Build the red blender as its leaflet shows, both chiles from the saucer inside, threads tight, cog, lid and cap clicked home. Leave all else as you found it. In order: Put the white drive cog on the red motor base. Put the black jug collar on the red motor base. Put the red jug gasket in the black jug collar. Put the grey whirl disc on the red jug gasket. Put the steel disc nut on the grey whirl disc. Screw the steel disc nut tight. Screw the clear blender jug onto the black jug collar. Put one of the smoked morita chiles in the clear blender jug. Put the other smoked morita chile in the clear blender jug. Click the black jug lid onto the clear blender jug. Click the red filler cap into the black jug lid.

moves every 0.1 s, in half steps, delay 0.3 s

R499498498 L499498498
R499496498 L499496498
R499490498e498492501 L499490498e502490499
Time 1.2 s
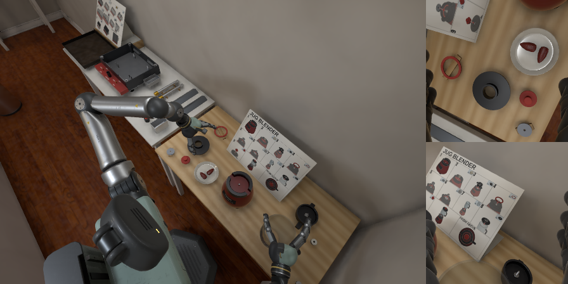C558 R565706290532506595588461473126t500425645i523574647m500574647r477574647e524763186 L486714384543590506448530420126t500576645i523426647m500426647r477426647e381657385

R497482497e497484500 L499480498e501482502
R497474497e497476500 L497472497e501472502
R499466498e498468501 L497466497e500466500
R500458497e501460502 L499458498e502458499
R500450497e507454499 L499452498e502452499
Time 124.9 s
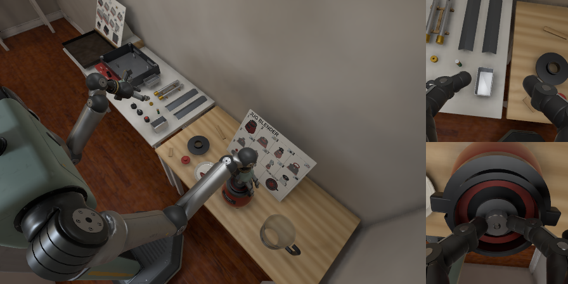C558 R531744345500600500581500441017t500481644i523579645m500517645r477579645e463696288 L412694435547574548572500430053t500537645i523400631m500466646r477402633e342708359

Rt500499500m500500499
Rt500496500m500503500
Rt500490500i500510494m500510500r500510494
Rt500487500i500513492m500513501r500513492
Rt500487501i500516489m500513501r500513491
Rt500487501i500511491m500512501r500511492
Rt500487500i500508494m500512500r500509493
Rt500487500i500505496m500512500r500506495
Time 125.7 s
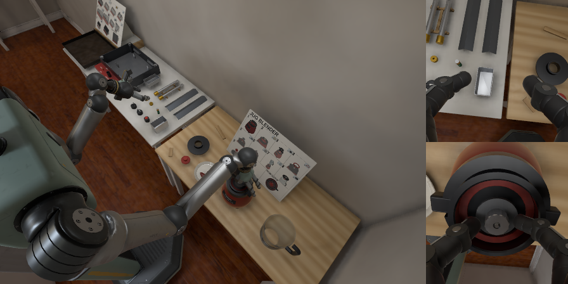C558 R531744345499600500581501441037t500472644i523589639m500527646r477589639e463696288 L412694435547574548572500430053t500537645i523400631m500466646r477402633e342708359

Rt500486500m500512500
Rt500481500m500518500
Rt500476499m500525499r500501499
Rt500470497m500532498
Rt500461494m500539496
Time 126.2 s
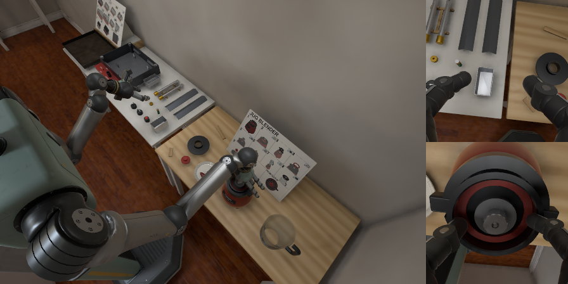C558 R531744345500600500581500441061t500459645i523603629m500538646r477602630e463696288 L412694435547574548572500430053t500537645i523400631m500466646r477402633e342708359

Rt500460493m500548493
Rt500457491m500556488
Rt500479495m500523493
Rt500498502m500494503
Rt500506505m500485508
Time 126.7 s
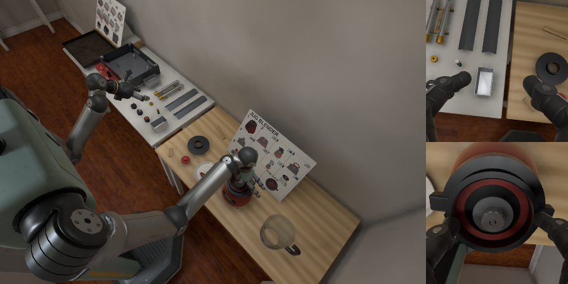C558 R531743345500600500581500441107t500438646i523603629m500564648r477602629e463696288 L412694435547574548572500430053t500537645i523400631m500466646r477402633e342708359

Rm500488505
hold
Rm500497501
hold
hold
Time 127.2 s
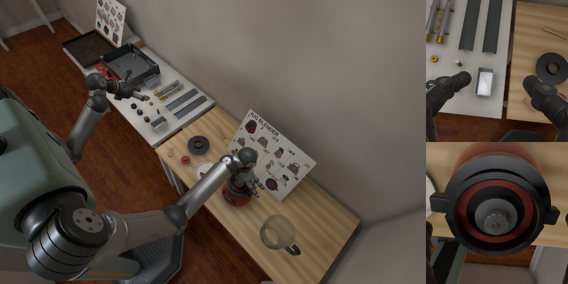C558 R530744345500600500581501441126t500423644i523603629m500577646r477602629e463696288 L412694435547574548572500430053t500537645i523400631m500466646r477402633e342708359

hold
hold
R497486497500498500500
R499464496500496500500
R503446495502480499500
R508444491506446498500
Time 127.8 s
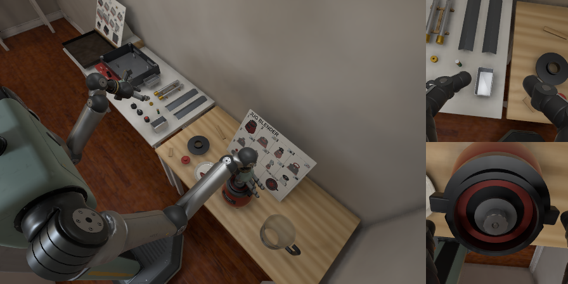C558 R531744345499600500581501441126t500424645i523603629m500574647r477602629e463696288 L412694435547574548572500430053t500537645i523400631m500466646r477402633e342708359

R513450481509418498500
R516460473507410496500
R521468469508408493500
R524474466508406493500
R525478465508408491500
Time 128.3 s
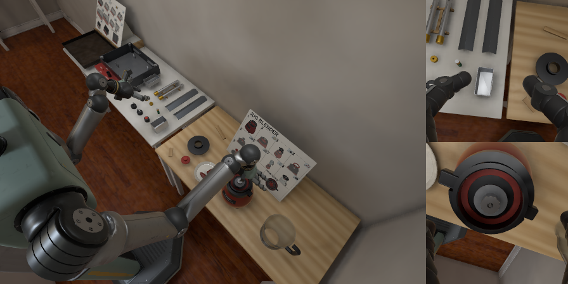C558 R532732343500600504597501474126t500424645i523603629m500574647r477602629e464696287 L412694435547574548572500430053t500537645i523400631m500466646r477402633e342708359

R525482465508408488500
R525484462507408486500
R524484461507410486500
R526486456505408485500
R527486458504408483500
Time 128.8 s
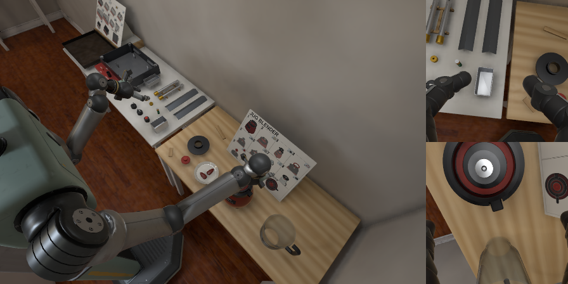C558 R539725334502599513581491557126t500424645i523603629m500574647r477602629e460697289 L413694435547574548572500430053t500537645i523400631m500466646r477402633e342708359

R529486454503408482500
R530486452501408480500
R530486450499408480500
R532484445494408481500
R534482441493410482500
